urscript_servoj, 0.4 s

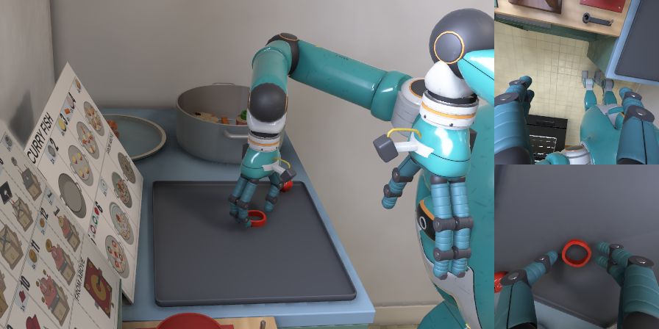R joints 109 75 -71 121 98 -89 41, 438 -190 28, -1 -1 -100, 86 52 -1, 57, tips 0 -38 146, 12 36 147, -12 37 147. L joints 155 89 -86 113 -51 107 -28, 376 244 264, 0 0 -100, 0 -100 0, 126, tips 0 75 145, 12 -74 147, -12 -74 147. Torso joints 374. Base. Camera 776 783 651, -27 -85 -45, -96 26 8
servoj([1.8979, 1.3079, -1.2390, 2.1205, 1.7124, -1.5544, 0.7091]) # right
rq_move(139) # right
set_thumb([0.000, -0.038, 0.146]) # right
set_index([0.012, 0.036, 0.147]) # right
set_middle([-0.012, 0.037, 0.147]) # right
servoj([2.7042, 1.5479, -1.5061, 1.9781, -0.8937, 1.8712, -0.4861]) # left
rq_move(0) # left
set_thumb([0.000, 0.075, 0.145]) # left
set_index([0.012, -0.074, 0.147]) # left
set_middle([-0.012, -0.074, 0.147]) # left
set_torso([0.374])
set_base([0.000, 0.000, 0.0000])

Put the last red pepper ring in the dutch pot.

servoj([1.8877, 1.3061, -1.2429, 2.1237, 1.6993, -1.5456, 0.7117]) # right
rq_move(147) # right
set_thumb([0.000, -0.033, 0.146]) # right
set_index([0.012, 0.033, 0.147]) # right
set_middle([-0.012, 0.032, 0.147]) # right
